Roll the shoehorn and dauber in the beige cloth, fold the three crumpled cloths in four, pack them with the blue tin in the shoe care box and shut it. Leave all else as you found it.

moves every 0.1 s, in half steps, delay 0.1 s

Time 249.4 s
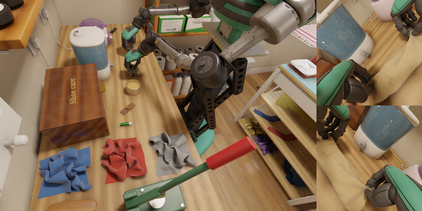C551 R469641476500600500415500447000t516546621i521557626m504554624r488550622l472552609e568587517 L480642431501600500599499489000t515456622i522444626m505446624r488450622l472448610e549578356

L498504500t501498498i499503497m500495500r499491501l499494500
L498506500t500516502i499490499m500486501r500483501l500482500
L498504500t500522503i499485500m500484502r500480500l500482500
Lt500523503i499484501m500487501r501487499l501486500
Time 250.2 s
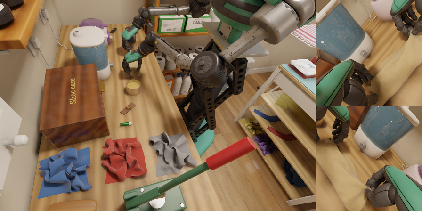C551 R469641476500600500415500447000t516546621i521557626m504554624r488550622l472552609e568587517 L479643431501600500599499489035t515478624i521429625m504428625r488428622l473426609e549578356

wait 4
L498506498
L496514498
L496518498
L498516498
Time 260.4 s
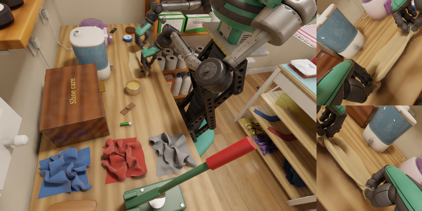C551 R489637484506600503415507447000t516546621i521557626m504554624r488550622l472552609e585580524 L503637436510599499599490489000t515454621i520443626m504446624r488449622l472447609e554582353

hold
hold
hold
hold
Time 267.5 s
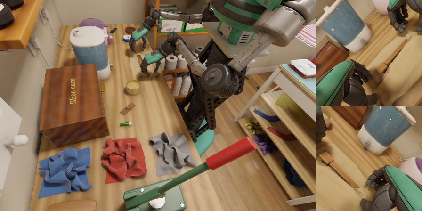C551 R483641476500600500410500456034t515522624i521572625m504571625r488572621l473574610e587593499 L504643430500600500600500499034t515478624i521429626m504428625r488428622l473426609e559584350

R500522500 L500528500
R500522500 L500528500
R500520500e499496512 L500524500
R500512500e500496516 L500516500
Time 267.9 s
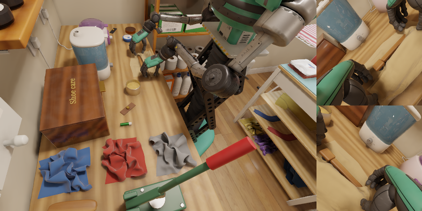C551 R483645476500600500410500456034t515522624i521572625m504571625r488572621l473574610e586593499 L504648430500600499600500499034t515478624i521429626m504428625r488428622l473426609e560585351

hold
hold
Rt500502500i500497500m500498500r500498500l500499500 Lt500498500i500502500m500502500r500502500l500502500
Rt500505500m500499500r500495500l500494500 Lt500495499i500503499m500501500r500506500l500506500
Rt500502500i500498500m500498500r500498500l500499500 Lt501487497i500507498m500503499r500506500l500506500
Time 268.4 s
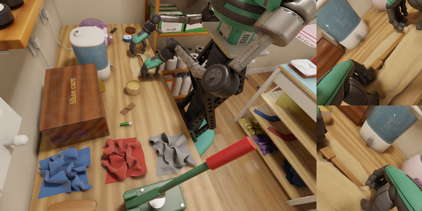C551 R483646476500600500410500456032t515523624i521570625m504570625r488571621l473573610e586592501 L504649430500600500600500499032t515477624i521430626m504429625r488429622l473427609e561585351

Rt500506499i500497499r500495500l500495500 Lt502481495i500510498m500504499r500505500l500505500
Rt500501500i500498500m500498500r500499500l500499500 Lt502483495i500509498m500505499
Rt500504500i500498500m500499500r500496500l500495500 L498498500t501484495i500509498m500506499r500502500l500503500
R500500500t501511497i500494499m500497499 Lt500492498r500503500l500503500
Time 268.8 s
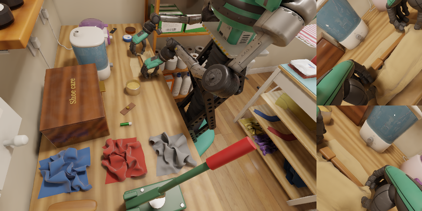C551 R483646476500600500410500456025t515528624i521567625m504569625r488566621l472569610e586592501 L504649430500600500600500499006t517458619i521440623m504434624r488435622l473433610e561585351

Rt502519494i500489497m500494498r500497500l500496499 Lt499501501i500501500m500502500r500504500l500504500
Rt501513496i500492498m500495499r500497500 L500500500t499506503i500499501r500504500l500504500
Rt500509497i500494498m500496499l500498500 Lt499508503m500500501r500503500
Rt500503500i500498500m500498500r500497500l500498500 Lt499508503i500498501r500502500l500502500
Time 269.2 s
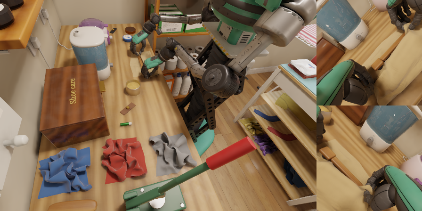C551 R483646476500600500410500456002t517543619i521558623m504563624r488563621l472564609e586592501 L503649430500600500600500499003t516457620i521442623m504437624r488439622l472438610e560585351

Rt500507498i500495499m500496499l500497500 L498500500t500501501i500501501m500502501r500502500l500502500
Rr500498500 Lt501497500i500502500m500502500
Rt501511495i499491497m500495499r500497500l500497500 Lt502488496i499507498m500504499
L498500500t502485494i499509497m500505498r500502500l500502500
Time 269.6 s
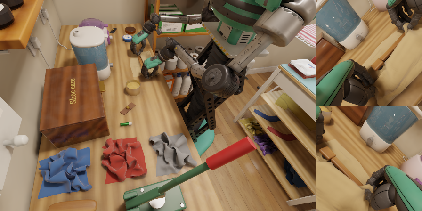C551 R483646476500600500410500456000t516546620i521558623m504559623r488560621l472562609e586592501 L503649430500600500600500499004t516460622i521443624m504438625r488442622l472440610e560585351

Rt502512495i499490497m500497500r500497500l500498500 Lt502484493i499509497m500506498r500502500
Rt502512495i500489497m500497500l500498500 Li500509497r500502500l500502500
Rt502513494i500488496r500498500l500498500 Li500510496m500503499r500502500
Rt502513494i499487495m500497499r500498500l500497500 Lt502488495i500512496m500503500r500502500l500502500
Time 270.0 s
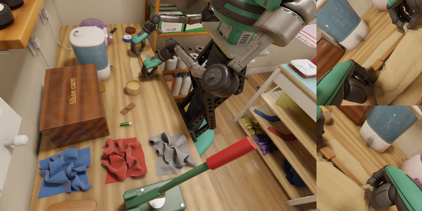C551 R483646476500600500410500456000t516547619i521557624m504556623r488556621l472559609e586592501 L503649430500600500600500499000t516452619i521444624m504445622r488444622l472442610e560585351

Rt502514494i499487495m500497499r500497500 L498498500r500502500l500502500
Rl500498500 Lt502487494r500502500
Ri499486495m500497499 Lt502486493i499513495m500503499r500503500l500502500
Rt502514493m501496499r500499500l500499500 Li498514495l500502500
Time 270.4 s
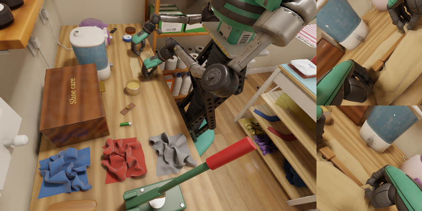C551 R483646476500600500410500456000t516548620i521558625m504555623r488554621l472556609e586592501 L503649430500600500600500499000t516451619i522444625m504446623r488447622l472444610e560585352

Ri499485495l500499500
Rt502515493r500499500l500499500 Lm501503499l500502500
Rl500499500 Lt503486493i500515494r500501500
Rt502516492i498485494m500496498r500498500l500498500 Lt503485493
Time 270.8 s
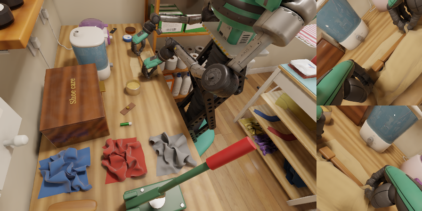C551 R483646476500600500410500456000t517548620i522557625m505554624r488553622l472555609e586592501 L503649430500600500600500499000t515451620i520445625m504447623r488448622l472447610e560585352

Lm500503499
hold
Ri500484494 Lm500504499
R500498500 Lr500501500l500501500
R504490502 L502488500
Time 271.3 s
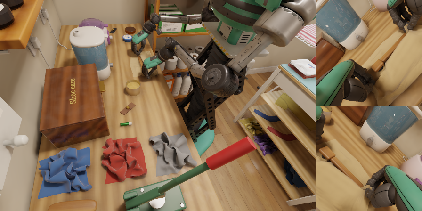C551 R483646476500600500410500456000t516548621i521557625m504554623r488551622l472553609e586592501 L503649430500600500600500499000t515451620i522445625m504447624r488449622l472447610e560585352

R506480503t502517492 L504478500t503484492i498515494e493494493
R508474503m500496499 L504470500e491492491
R508474501 L504470502m500504498
R508474501l500499500 L504468502l500501500
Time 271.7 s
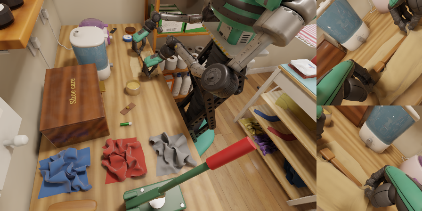C551 R484642476500600500410500456000t517548621i523557626m504553624r488551622l472553609e588592502 L503645430500600500600500499000t515451620i522446625m504448624r488450622l472448610e559584350

R508478501t501517491i497483493m500496498r500499500 L504472502r500499500l500500499
R504484502 L502480500l500499500
Rm500496498 L500492500
Lt502487494i497513495m500503499l500499500
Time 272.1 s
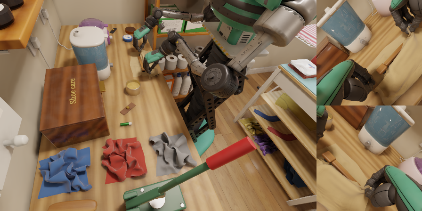C551 R485638476500600500410500456000t516548621i520557626m504553623r488550622l472552609e589591503 L504640430500600500600500499000t515451620i523446625m504448624r488449622l472448609e559583349

Lt501495498i498508497m500501500
Lt500503501i499504499m500499501
R500500500 Lt500506502i501503500m500498501
hold
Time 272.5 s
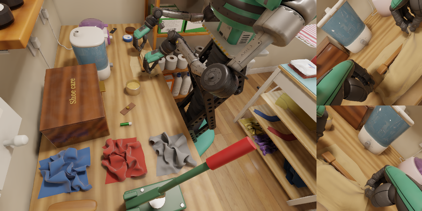C551 R485639476500600500410500456000t516548621i520557626m504552623r488550622l472552609e589591502 L504640431500600500600500499000t515455622i522445626m504447625r488449622l472447609e559583350

L502500502i500502499
Lt501497498i499504498m500501499
Lt502486494i499509496m501504498
Lt503477489i499514494m501506497
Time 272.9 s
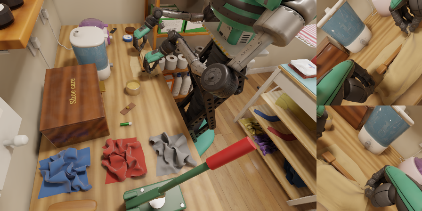C551 R485639476500600500410500456000t516548621i520557626m504552623r488550622l472552609e589591502 L504640431500600500600500499000t514455622i522447625m504447624r488449622l472447609e559584350

Lt502486494i499509496m500503499
Lt500509503i499500501m500500501
Lt500517503i499490501m500492501r500492500l500491500
L500500502500498500500t500521503i500485501m500487501r500486500l500485500
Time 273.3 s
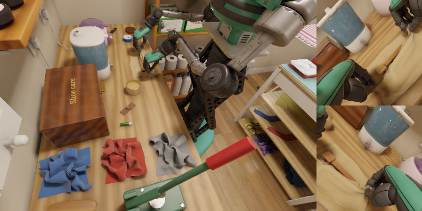C551 R485639476500600500410500456000t516548621i520557626m504552623r488550622l472552609e589591502 L504640431500600500600500499000t514459623i522446626m504446625r488447622l472445609e559584350

Lt500521501i500481500m500486500r500482500l500482500
L500500504500498500500t500517500i499482500m500485500r500482500l499484501
L498500504m500488500r500487500l500488500
L498502504500498500500
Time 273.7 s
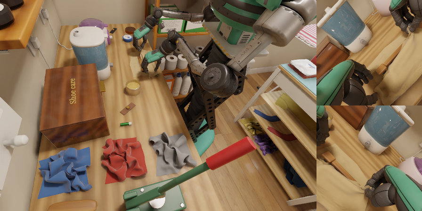C551 R485639476500600500410500456000t516548621i520557626m504552623r488550622l472552609e589591502 L504640431500600499600500500040t514481624i522424626m504427625r488426622l472424610e559584351

L500502504
L500500504500498500500t501500501i500501499
L500500504
L500500502500498500500
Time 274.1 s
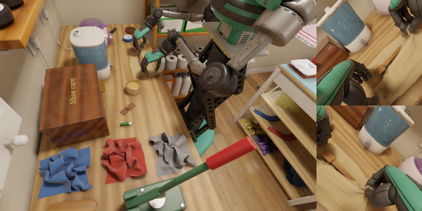C551 R485639476500600500410500456000t516548621i520557626m504552623r488550622l472552609e589591502 L504640432500600500600500501044t515483624i521424625m504424625r488423622l472421609e559584352

L500502502
L500502504500498500500
L500506504
L502514502
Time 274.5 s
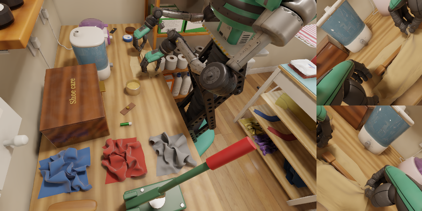C551 R485639476500600500410500456000t516548621i520557626m504552623r488550622l472552609e589591502 L504641433500600499600500503043t515483625i521424625m504424625r488423622l472421609e559585353

L502522500
L502526500
L502526500
L502526500
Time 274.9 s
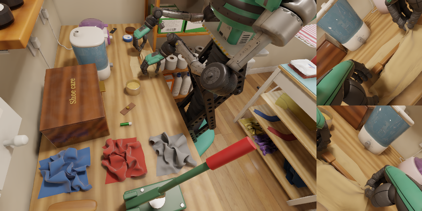C551 R485639476500600500410500456000t516548621i520557626m504552623r488550622l472552609e589591502 L504646433500600499600500503043t515482625i521424625m504424625r488423622l472421609e560586354

L502522500
hold
L500502500
hold
